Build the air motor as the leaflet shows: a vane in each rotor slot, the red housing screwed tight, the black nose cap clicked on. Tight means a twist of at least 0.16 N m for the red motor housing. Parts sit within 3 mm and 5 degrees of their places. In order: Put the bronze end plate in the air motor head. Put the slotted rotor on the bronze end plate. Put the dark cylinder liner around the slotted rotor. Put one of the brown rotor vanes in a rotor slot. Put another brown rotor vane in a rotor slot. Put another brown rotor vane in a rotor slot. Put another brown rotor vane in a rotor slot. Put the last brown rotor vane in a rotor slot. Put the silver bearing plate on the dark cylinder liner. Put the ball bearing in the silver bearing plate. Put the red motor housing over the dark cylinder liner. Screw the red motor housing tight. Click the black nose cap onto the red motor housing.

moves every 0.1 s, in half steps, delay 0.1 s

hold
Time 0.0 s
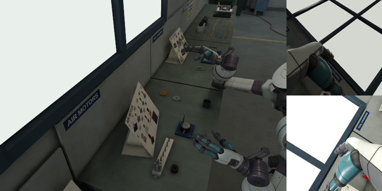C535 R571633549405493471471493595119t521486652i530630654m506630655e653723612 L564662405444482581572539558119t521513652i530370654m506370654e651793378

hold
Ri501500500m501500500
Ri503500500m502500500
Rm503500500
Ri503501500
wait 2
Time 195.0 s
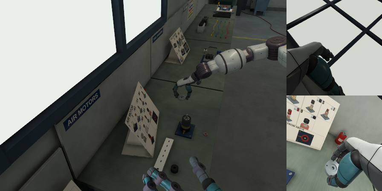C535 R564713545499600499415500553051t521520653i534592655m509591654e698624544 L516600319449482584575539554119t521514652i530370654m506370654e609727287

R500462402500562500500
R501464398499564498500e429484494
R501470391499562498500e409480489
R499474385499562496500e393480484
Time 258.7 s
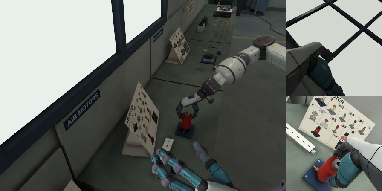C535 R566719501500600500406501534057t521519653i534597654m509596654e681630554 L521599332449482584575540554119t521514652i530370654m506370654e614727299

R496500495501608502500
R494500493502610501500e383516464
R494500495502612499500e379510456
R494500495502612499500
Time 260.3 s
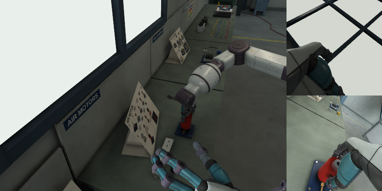C535 R565719500500600500560500580073t521511653i534604655m509604655e637626534 L521599332449482584575539554119t521514652i530370654m506370654e614727299

R500500500500494500500e492466494
R500498500500468500500m500499500e502460499
R500498500500436500500
R502502499500408500500
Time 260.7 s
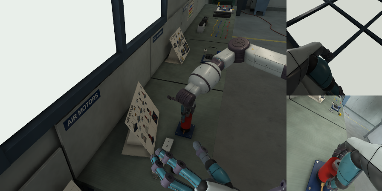C535 R565719500500600500549500587074t521511653i534605655m509605655e638620535 L521599332449482584575540554119t521514652i530370654m506370654e614727299

R502498499502394499500
R502498499502390499500
R502500499501388502500e591478546
R502500499499388502500
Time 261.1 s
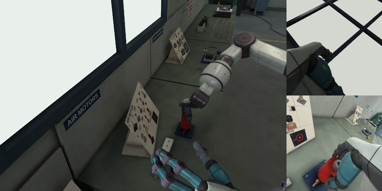C535 R565719500501600501476500597073t521511653i534605655m509605655e652615543 L521599332449482584575540554119t521514652i530370654m506370654e614727299

R502498499499388502500e614486546
R502498501499388502500
R502500501499392502500e601488531
R502502501498404501500
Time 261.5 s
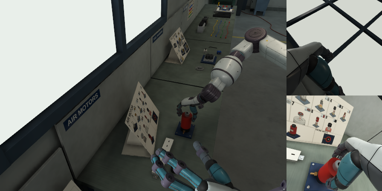C535 R565719500501600501413500550073t521511653i534605655m509605655e672612551 L521599332449482584575540554119t521514652i530370654m506370654e614727299

R500498500496414501500e548472509
R498498501497434503500
R499498502497454503500
R501500502498466501500
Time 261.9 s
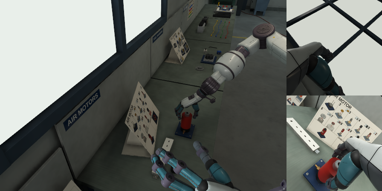C535 R565719500500600501400500497073t521511653i534605655m509605655e678607551 L521599332449482584575539554119t521514652i530370654m506370654e614727299

R500498500498468501500e486456487
R499500498498468499500e474452483
R498498501500470500500e474456483
R501504502499470498500e480478489
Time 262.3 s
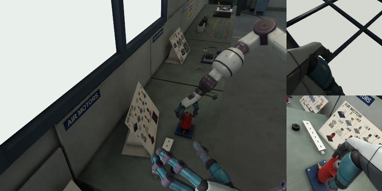C535 R565719500500600500404500473073t521511653i534605655m509605655e674598549 L521599332449482584574540554119t521514652i530370654m506370654e614727299

R499498502500470500500e495496497
R499498502500470500500e509526508
R501502502500470500500
R502504499499470498500e525574522
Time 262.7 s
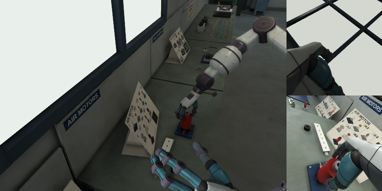C535 R565719500500600501412500453073t521511653i534605655m509605655e675602550 L521599332449482584575540554119t521514652i530370654m506370654e614727299

R501500502500470500500
R499500502500470500500e521568515
R498496501500470500500
R502502499499462498500
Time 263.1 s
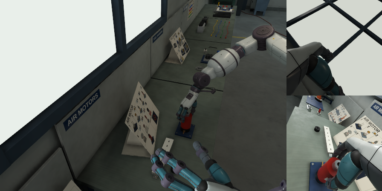C535 R565718500500600501424500435073t521511653i534605655m509605655e679616553 L521599332449482584575540554119t521514652i530370654m506370654e614727299

R500502500500444500500
R498502501500430500500e463542494
R498502501499418498500
R498502501501404498500e418526476
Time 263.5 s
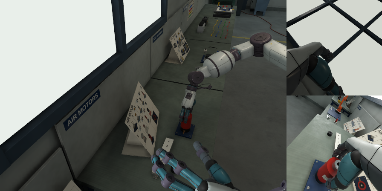C535 R565719500499600500457500410073t521511653i534605655m509605655e673624552 L521599332449482584575539554119t521514652i530370654m506370654e614727299

R498500499501394498500
R498498499501388498500e389508457
R499504498503388497500
R498500499505388496500e395494448
